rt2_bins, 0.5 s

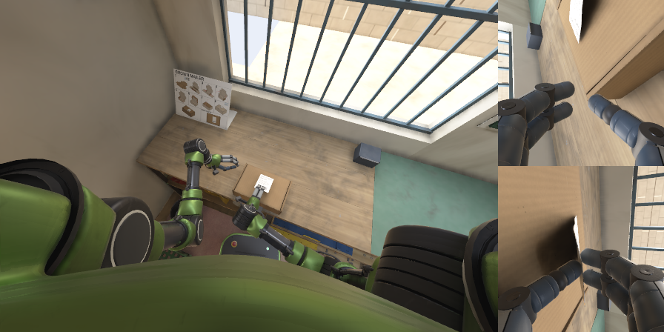R 388 -15 132, 88 -28 -38, 36 -10 93, 0, tips 0 -8 144, 12 8 146, -12 8 146. L 503 136 145, 20 -85 -48, -27 43 -86, 14, tips 0 16 146, 12 -15 147, -12 -15 147. Base. Camera 96 8 925, 46 6 -88, 12 -99 0

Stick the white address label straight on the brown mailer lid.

0 127 128 128 129 129 128 255 128 128 128 128 128 128 128 128 128 124 73 126 170 117 43 227 128 128 128 128 128 128 128 128 128 128 128 128
